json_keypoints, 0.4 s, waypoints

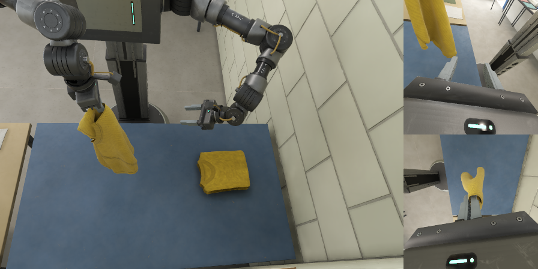R 529 -2 1362, -3 17 -99, 98 20 0, 3. L 426 277 1147, -25 -84 -49, -96 28 0, 59. Base. Camera 976 158 2075, -44 17 -88, 7 99 15
{"right": {"points": [532.9, -21.8, 1480.8, 518.1, -4.1, 1362.4, 540.7, 0.4, 1362.5]}, "left": {"points": [455.7, 377.5, 1206.1, 388.4, 288.5, 1147.0, 464.1, 266.0, 1147.2]}, "base": [0.0, 0.0, 0.000]}

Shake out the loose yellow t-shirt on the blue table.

{"right": {"points": [537.5, -19.0, 1481.8, 517.2, -7.7, 1363.4, 539.7, 4.9, 1363.5]}, "left": {"points": [452.5, 375.0, 1197.6, 388.9, 281.6, 1141.3, 465.6, 262.6, 1141.5]}, "base": [-0.2, 0.0, 0.000]}
